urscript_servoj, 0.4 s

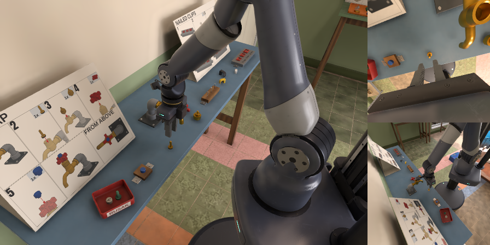R joints 39 36 105 1 39 -9, 356 -234 91, 0 1 -100, -50 -86 -1, 24. Torso joints 548. Camera 352 394 686, -4 -75 -66, -100 1 6
servoj([0.6745, 0.6301, 1.8369, 0.0127, 0.6744, -0.1552])
rq_move(198)
set_torso([0.548])

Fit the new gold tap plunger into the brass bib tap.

servoj([0.6830, 0.6772, 1.8380, 0.0040, 0.6248, -0.1578])
